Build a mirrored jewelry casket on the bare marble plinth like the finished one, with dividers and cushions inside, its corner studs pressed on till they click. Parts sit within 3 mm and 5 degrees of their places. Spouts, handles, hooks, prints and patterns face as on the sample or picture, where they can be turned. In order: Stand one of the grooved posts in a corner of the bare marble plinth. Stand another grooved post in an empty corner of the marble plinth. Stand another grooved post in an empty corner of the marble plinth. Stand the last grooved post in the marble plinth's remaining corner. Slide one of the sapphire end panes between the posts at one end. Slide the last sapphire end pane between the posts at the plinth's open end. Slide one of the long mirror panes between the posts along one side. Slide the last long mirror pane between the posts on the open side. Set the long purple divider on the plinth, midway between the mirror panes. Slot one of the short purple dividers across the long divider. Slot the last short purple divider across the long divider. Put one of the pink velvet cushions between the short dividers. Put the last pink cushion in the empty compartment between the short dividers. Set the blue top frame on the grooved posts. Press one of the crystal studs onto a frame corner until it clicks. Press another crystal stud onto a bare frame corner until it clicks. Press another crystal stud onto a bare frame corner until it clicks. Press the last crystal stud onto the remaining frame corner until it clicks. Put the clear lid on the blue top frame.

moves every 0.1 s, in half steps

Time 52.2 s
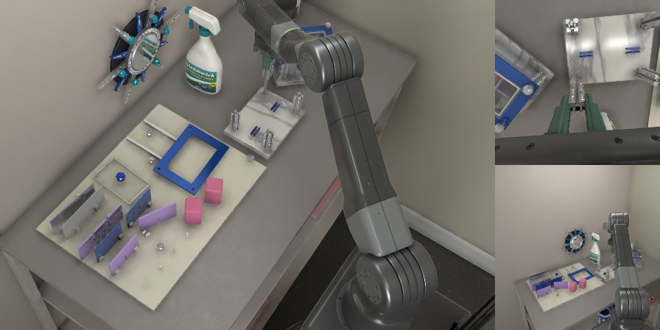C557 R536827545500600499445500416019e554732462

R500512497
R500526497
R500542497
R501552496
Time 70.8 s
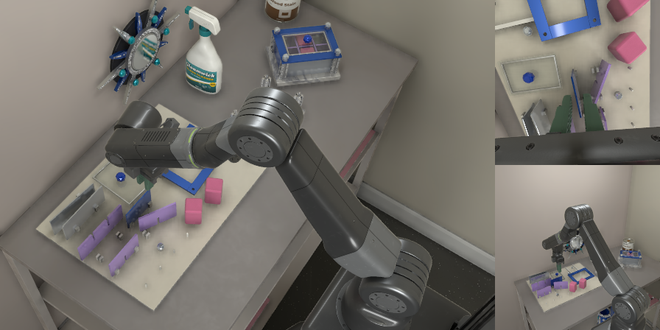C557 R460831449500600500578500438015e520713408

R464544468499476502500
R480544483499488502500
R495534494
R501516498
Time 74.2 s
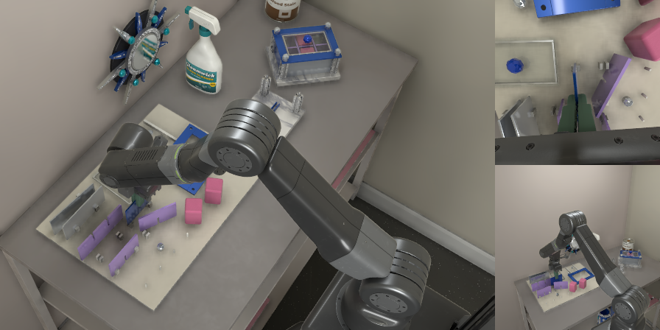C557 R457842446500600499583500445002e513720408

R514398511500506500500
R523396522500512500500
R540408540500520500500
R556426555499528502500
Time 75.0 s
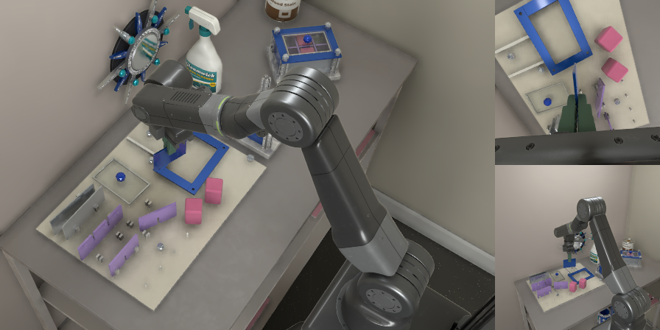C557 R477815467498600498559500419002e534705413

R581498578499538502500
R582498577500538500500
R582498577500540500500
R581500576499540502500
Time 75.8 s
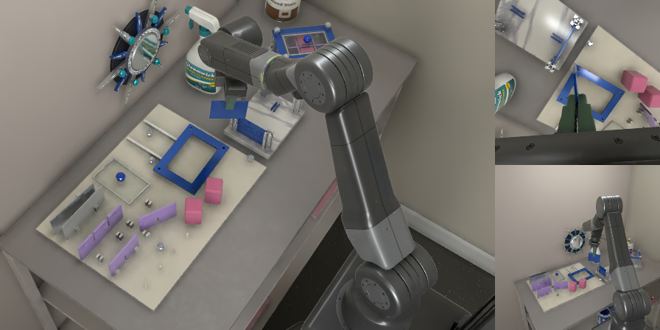C557 R511815501494600500505500400002e549705431

R581498576500540503500
R580498577502540501500
R580500577502540501500
R580498577502538501500
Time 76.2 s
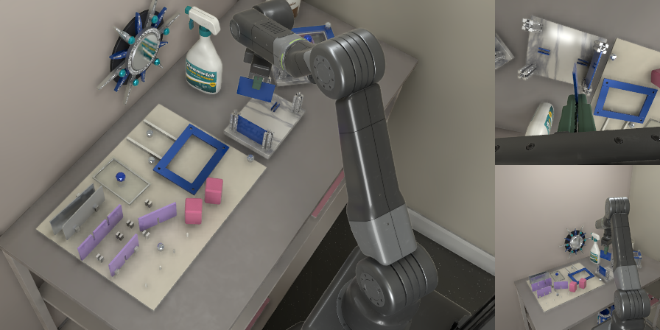C557 R528815518493600502475500403002e556709441

R581498576502538501500
R578500573502538501500
R566520562502532501500
R551538546502524501500
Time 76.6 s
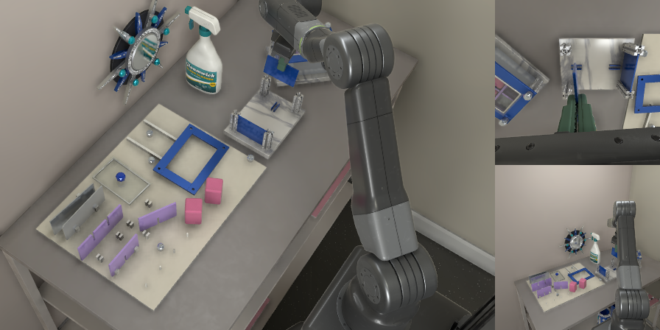C557 R544817534492600504450499413002e562715451

R528542523500514500500
R508532506
R500516497
hold
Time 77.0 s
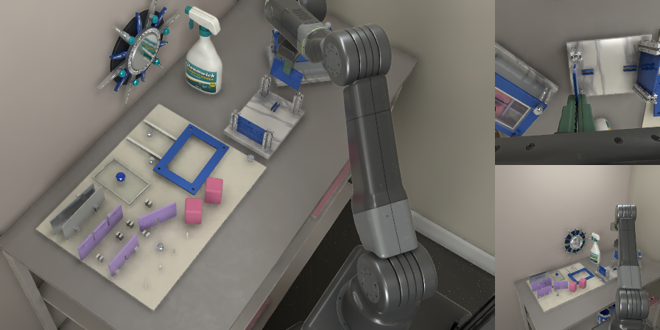C557 R548824538493600504445499417002e563719455

hold
hold
R501498498
hold
R500500497
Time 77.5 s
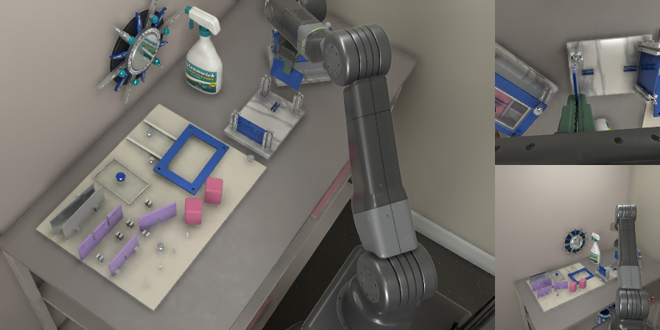C557 R548824538493600504445499417002e563719455

R500506497502500501500
R500510497
R498510499
R498510499
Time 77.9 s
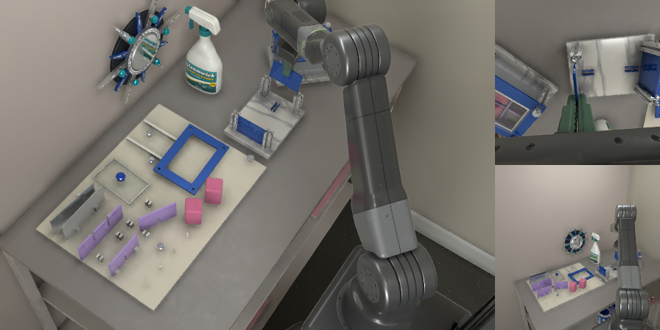C557 R548826538492600505445500417002e563720456

R500512497
R501510496
R504504495
R506510492
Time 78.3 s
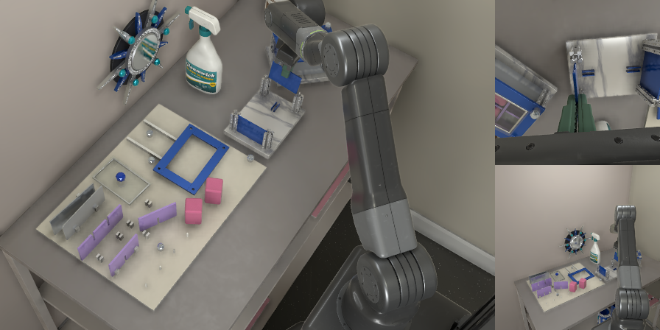C557 R547828538492600505445500416002e563720456

R505518494
R505524494
hold
hold
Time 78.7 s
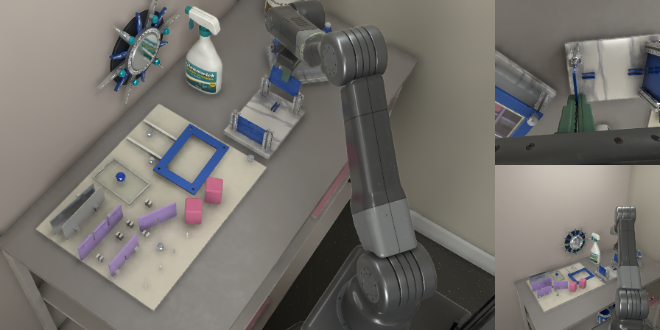C557 R548831537492600505445499417002e563722457

hold
R501500498498500496500
R498506499496500492500
R498514499496500489500
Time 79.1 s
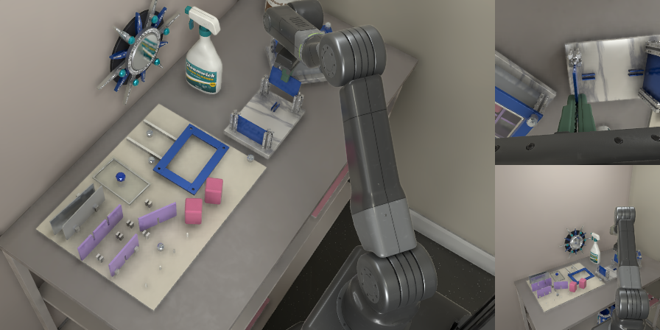C557 R547832538494600503445499417002e562723458

R497518500494500491500
R498526499495498494500
R498536499498498496500
R500542500500500497500
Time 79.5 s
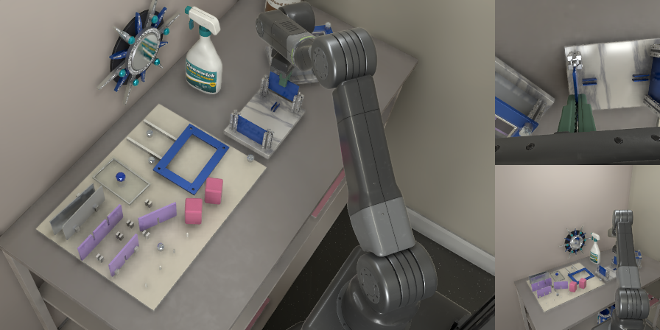C557 R547838538499600500445499416002e559728461

R501540498
R501532498
R501520498
hold
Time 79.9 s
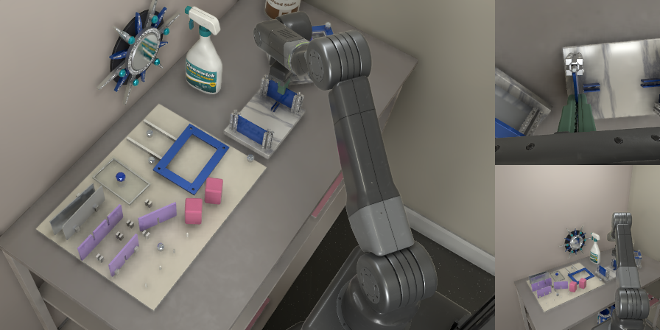C557 R547845538500600500445499417002e558732464

R500502497
hold
hold
R501502498500500500513
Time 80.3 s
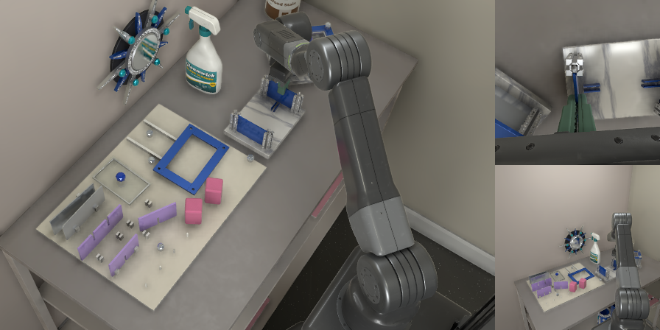C557 R547845538500600500445500417002e558732464

hold
hold
R500500497
hold
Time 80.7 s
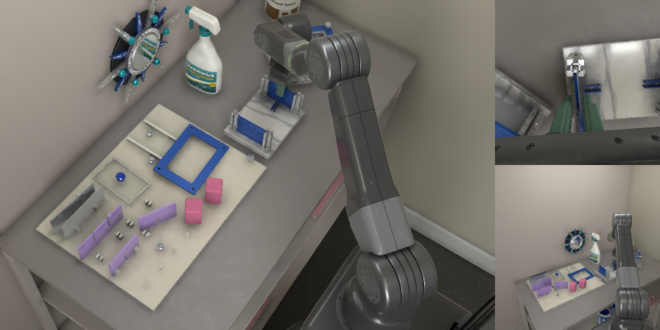C557 R547846538500600500445499417015e558733464

hold
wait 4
R499498494
hold
hold
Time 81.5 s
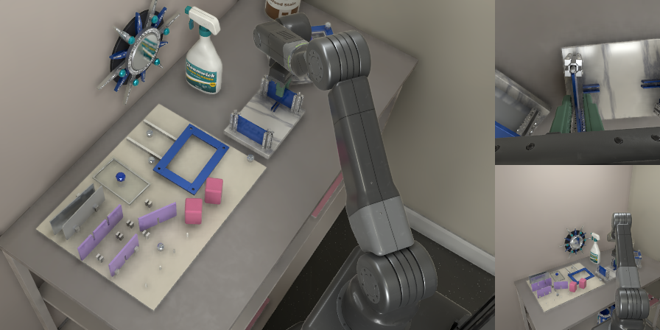C557 R547846538500600500445500417015e558732464

hold
R500496497
R500496497500500500485
R500496497
hold
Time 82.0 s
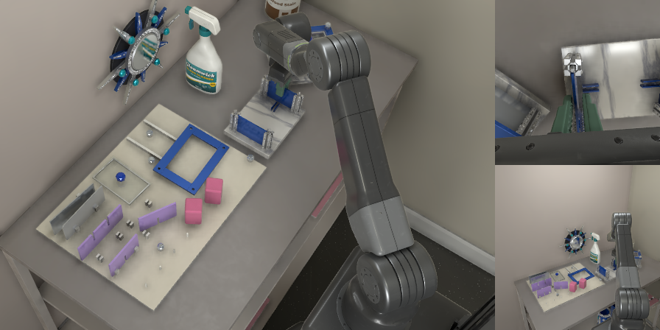C557 R547846538500600500445499417003e558732463

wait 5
R501498498
hold
hold
R501498498
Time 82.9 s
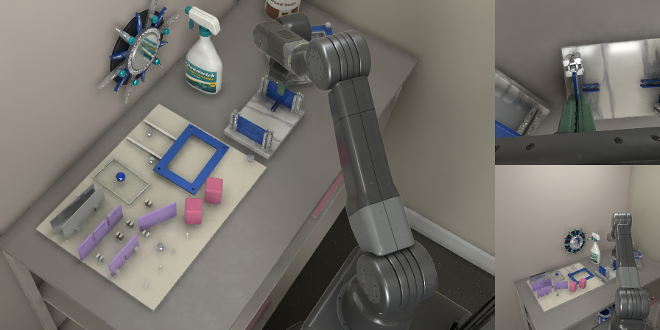C557 R547846538500600499445499417002e558732463

hold
hold
R501498498500500500513
hold
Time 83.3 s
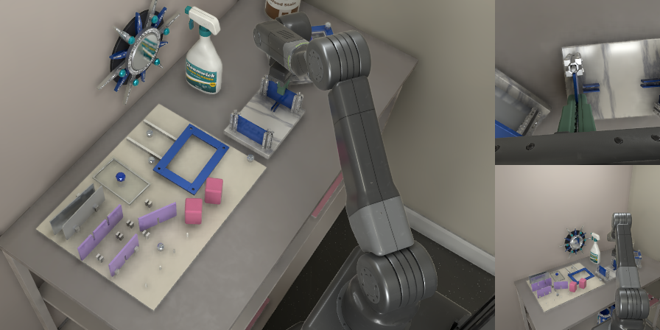C557 R547846538500600499445499417002e558732464

hold
hold
hold
hold
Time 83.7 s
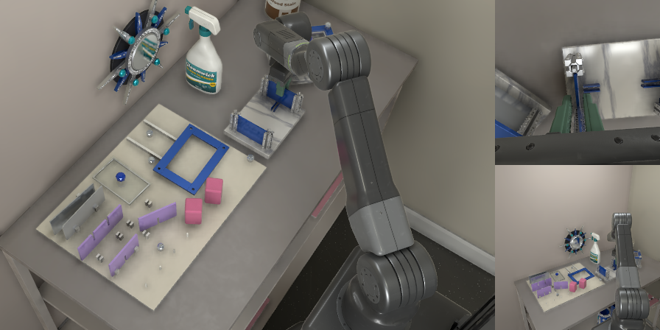C557 R547846538500600499445499417015e558732464

R500484497
R500468497
R496442495
R488426486500504500500
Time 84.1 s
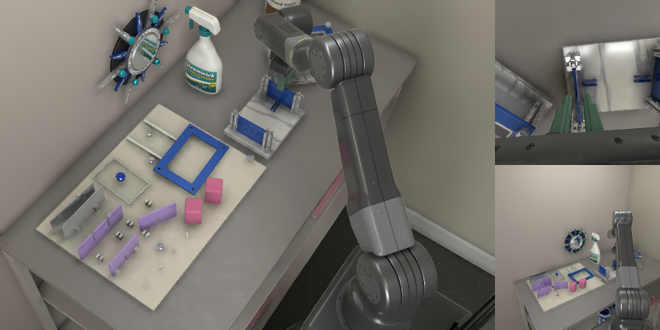C557 R546837538500600499445499417015e558729461

R460436467503514500500
R431462448500526500500
R414482438500530500500
R412494434500532500500
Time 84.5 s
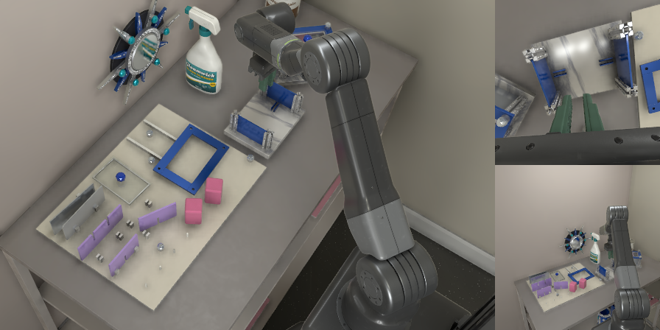C557 R531830527500600500430500428015e553721453

R413496432500534500500
R412498434500534500500
R412498434500532500500
R410498433499532502500
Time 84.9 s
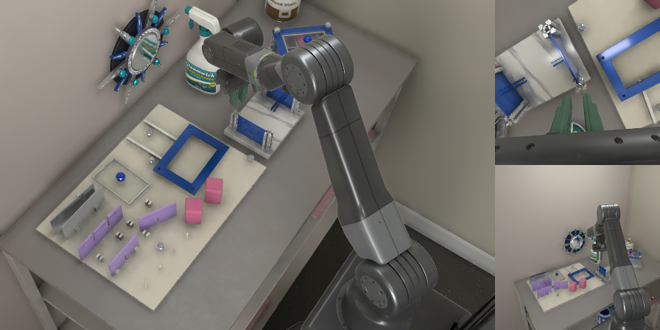C557 R513830513500600500415500448015e544718444

R410498433499532502500
R410498433500534500500
R412498434500534500500
R411498436499532502500
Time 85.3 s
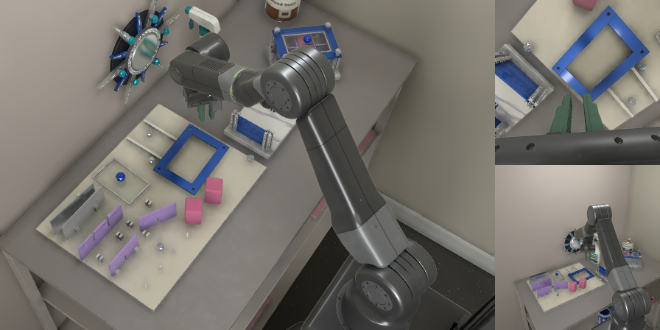C557 R493830499500600500405500470015e535717436

R411500436499532502500
R412500434500532500500
R412498434500532500500
R412498434500534500500
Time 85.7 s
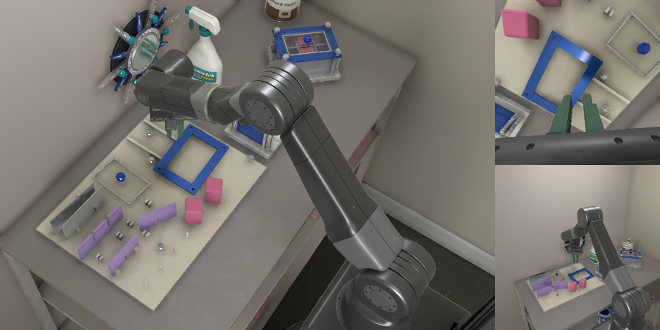C557 R474830485501600500400501494015e526719428

R412498434499534502500
R412498434500532503500
R414498435500532500500
R412498434500534500500
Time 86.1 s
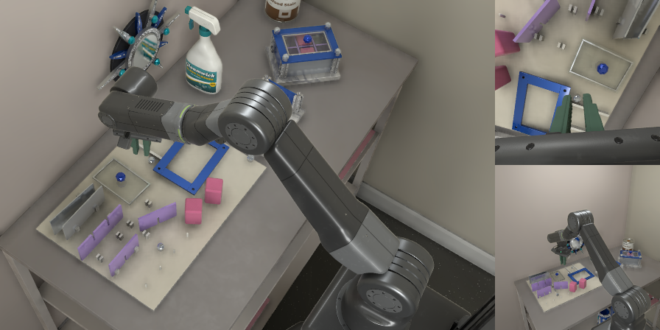C557 R455830471501600500402501518015e517723420

R411500436499534502500
R414500435499532502500
R414498435500532500500
R411498436502532501500
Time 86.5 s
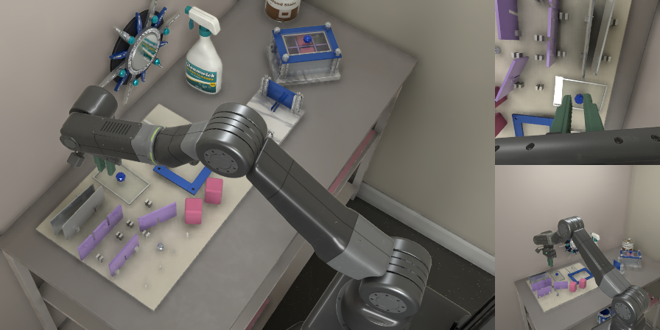C557 R436830457501600500409501542015e507730413

R412498437500532503500
R417502438499532502500
R433522450499526502500
R452544464500518500500
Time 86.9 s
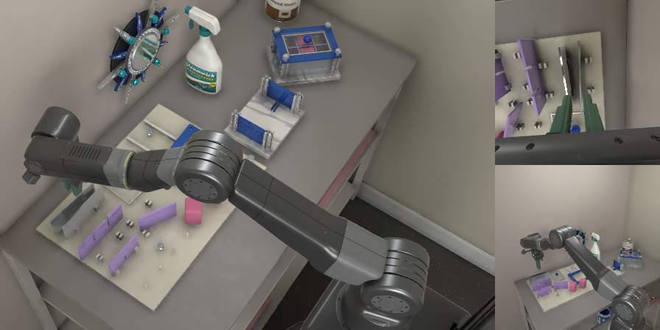C557 R419833445500600500420500559015e498741406

R476544482500510500500
R494532495
R502514501
R504504501
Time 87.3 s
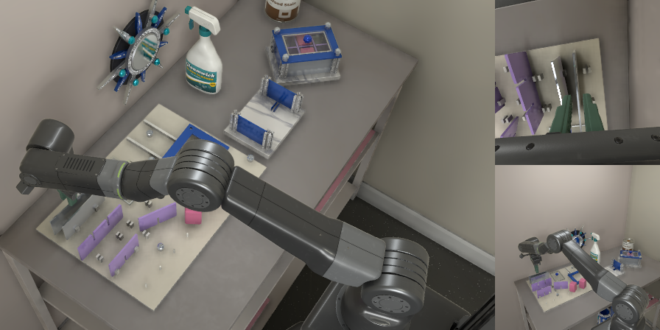C557 R417839444500600500421500562015e495747405

hold
R503498500
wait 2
R503498502
R505500504
hold
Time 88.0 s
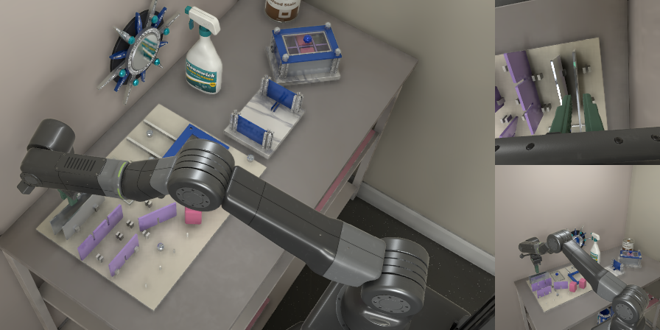C557 R418840444500600500421500562015e495747405

hold
hold
R504504501
R505514504
R503528502
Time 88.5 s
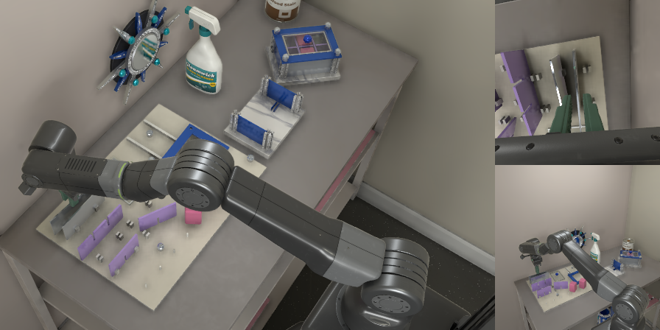C557 R418842444500600500421500562015e495747405

R503536500
R503532500
R503522500
hold
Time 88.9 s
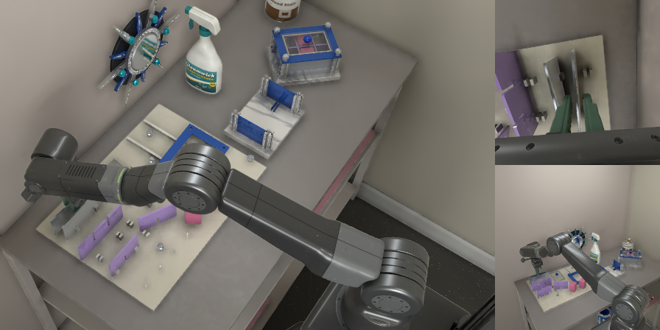C557 R418848444500600500421500562015e493751406

R503500500
R503498500500498500485
hold
hold
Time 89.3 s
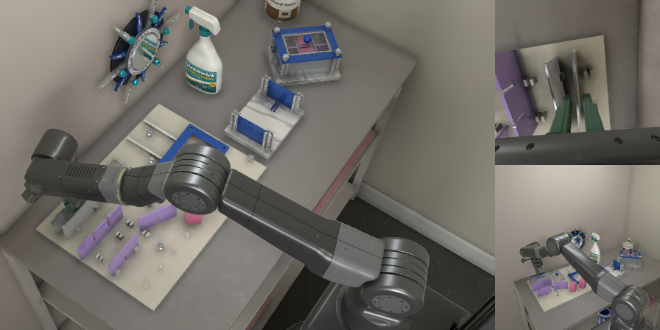C557 R418848444501600500421500561015e493751406

hold
hold
hold
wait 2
R502486501
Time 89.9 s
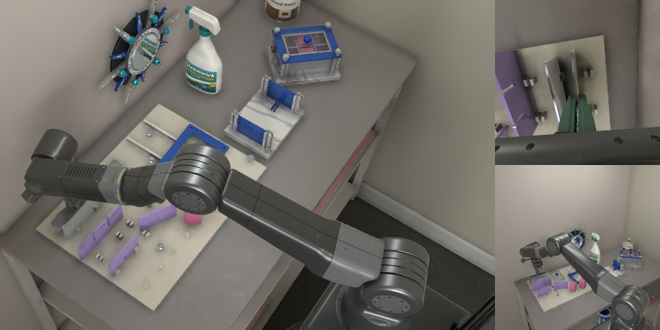C557 R418848444501600500421500561002e493751406

R503470502
R506442502
R509422502
R518406509
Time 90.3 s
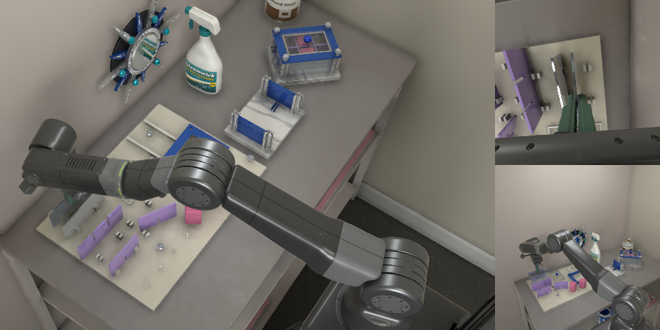C557 R418838444500600500421500561002e496745405

R532402517
R552410527
R569426534
R582446541501498498500
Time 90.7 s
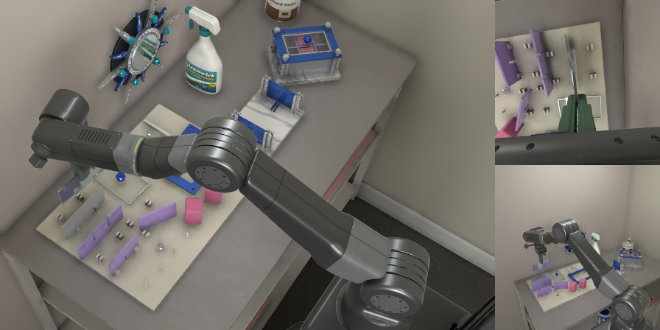C557 R428820450500600500421500561002e505730407

R590466547
R596484549501498498500
R597492550
R597496550501498498500
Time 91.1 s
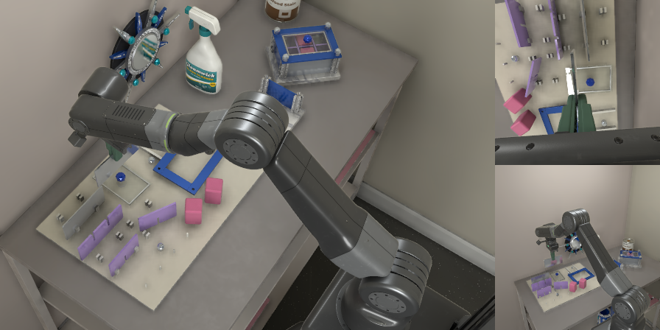C557 R447815460501600501420500560002e516718411

R597498550
R597498550501498498500
R597498550
R598498549501498498500
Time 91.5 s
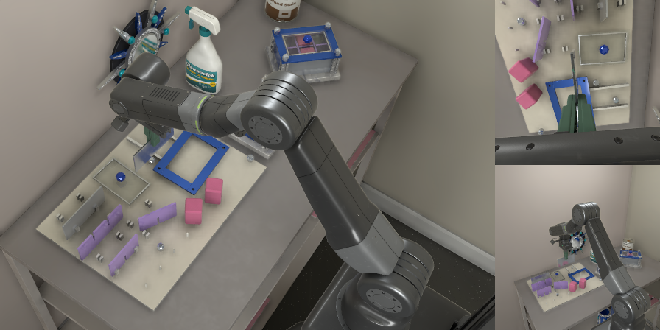C557 R468815471501600501419500559002e527711416

R598498549
R596498549503498500500
R596498549
R596498549501498498500
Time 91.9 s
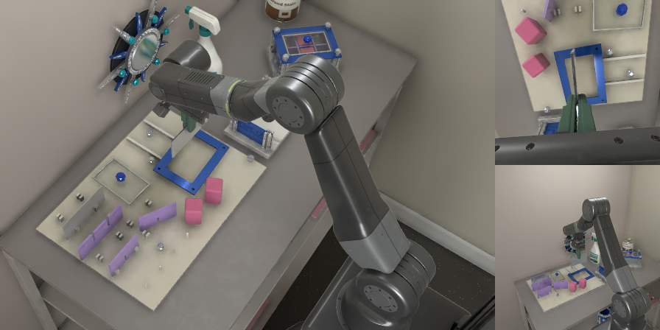C557 R488815482501600502418500558002e537706421

R597498550
R597498550501498498500
R597498548
R597498548502498497500
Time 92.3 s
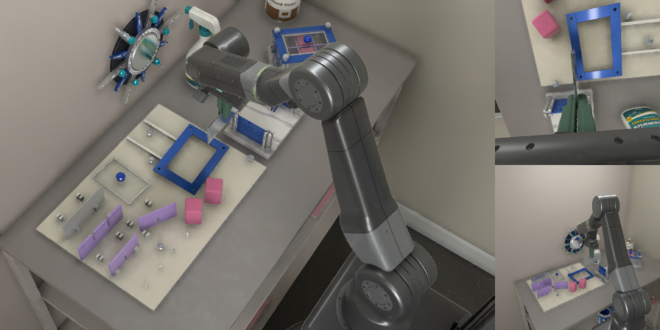C557 R509815494502600502418500557002e546704426

R596498549
R596498549
R596498549503498500500
R597498548
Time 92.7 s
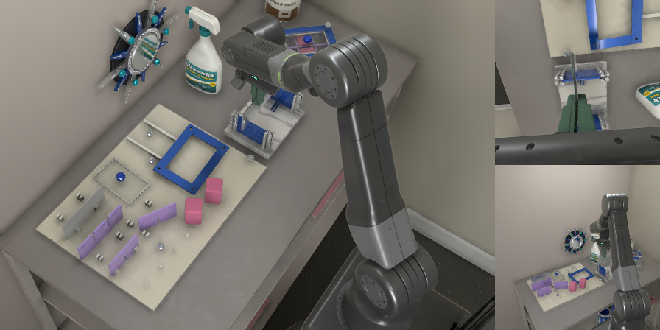C557 R529815505503600504417500556002e555703432

R594502545
R576522539501500498500
R554540528
R530542513
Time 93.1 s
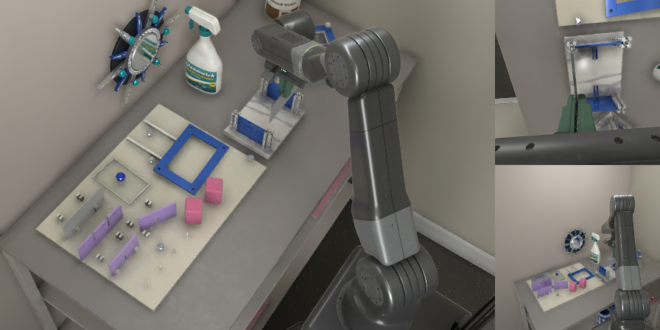C557 R545820514503600504417500555002e561706439

R512530501
R501514496
hold
R500498497
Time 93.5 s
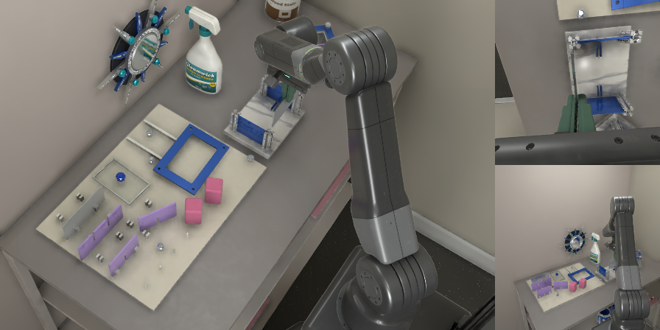C557 R547824514503600504417500555002e560707441

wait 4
R498496496
hold
hold
hold
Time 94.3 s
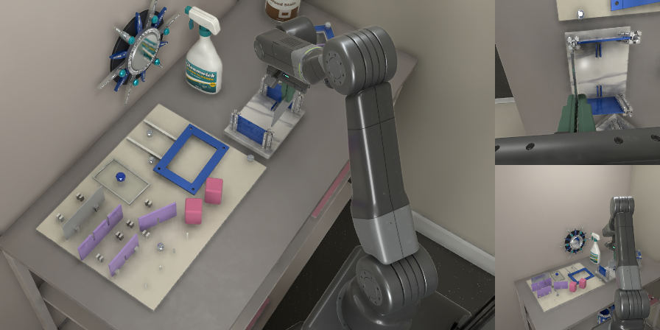C557 R547824514503600504417500555002e560707441

R500504497
R501510498
R501512498
R501512498
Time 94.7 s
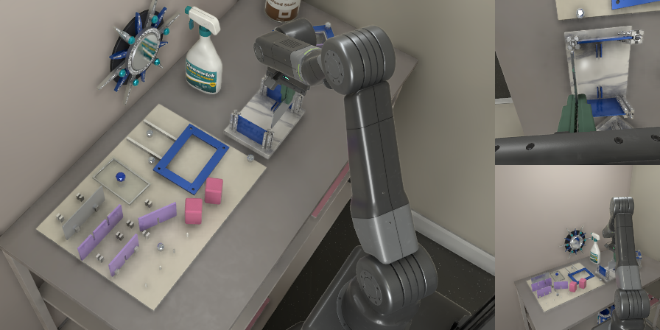C557 R547826514503600504417500555002e560708442

R500512497
R500510497
R499506494
R499504492
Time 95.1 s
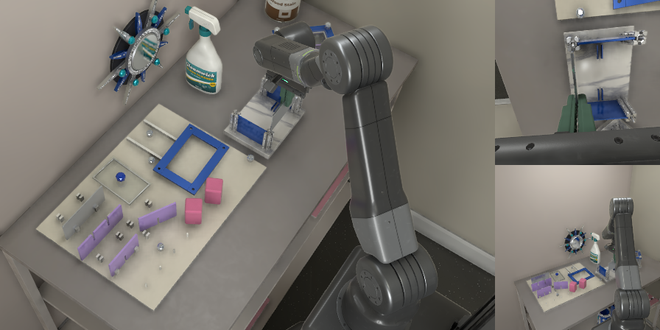C557 R546829514503600504417500555002e559709443

R498510493
R500514497
R500512497
hold
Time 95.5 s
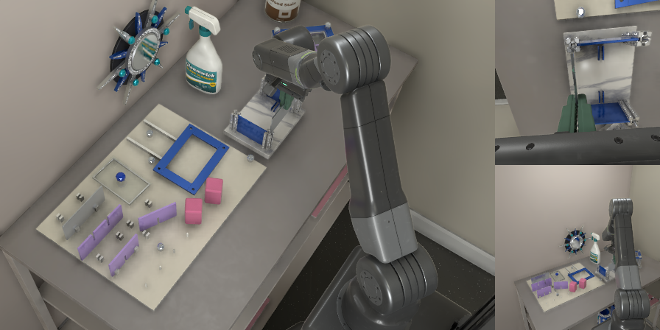C557 R546831514504600505417500555002e559710444

hold
hold
R501506498496498502500
R503516500494498505500
R503530500494500505500
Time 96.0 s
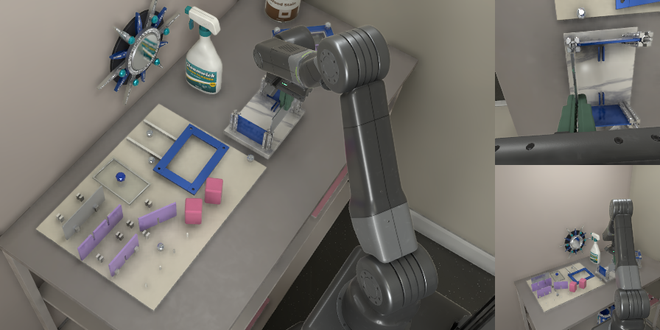C557 R546833514502600502416500555002e559712446

R503538500495500504500
R501546498
R501546498
R500536497
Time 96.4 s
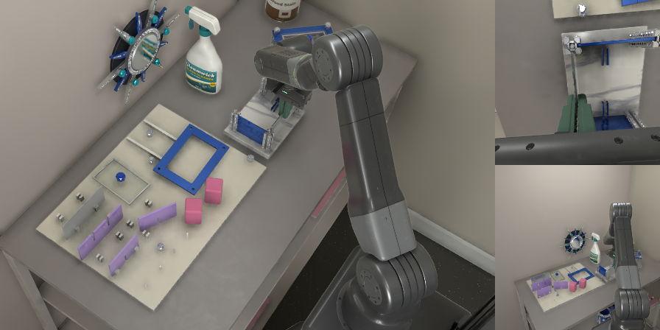C557 R547843514500600500416500555002e557717451

R501522498
R500510497
R500502497
hold
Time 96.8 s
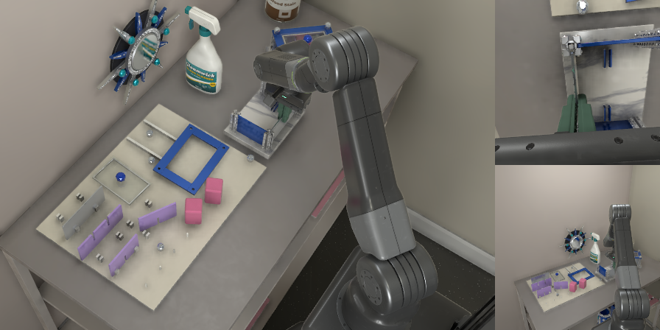C557 R547846514500600500416500555002e557719452

hold
R501500498500502500513
hold
R502500497500500500500
hold
